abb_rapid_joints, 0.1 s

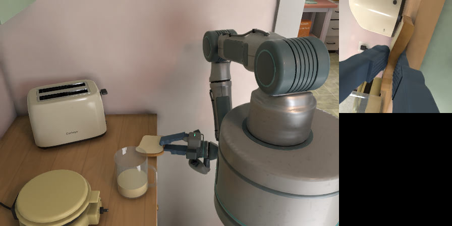R joints 53 97 112 -71 -100 -117, 430 -147 12, 97 26 -1, -1 1 -100, 11. Torso joints 423. Camera 38 704 740, 33 -78 -53, -92 -39 0
MoveAbsJ [53.2,96.8,112.3,-70.5,-100.3,-117.2], vmax, fine, tool0;
g_MoveTo 11.0;
Set_torso [422.9];

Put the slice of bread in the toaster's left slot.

MoveAbsJ [52.0,88.9,122.1,-66.5,-98.8,-114.8], vmax, fine, tool0;
g_MoveTo 10.8;
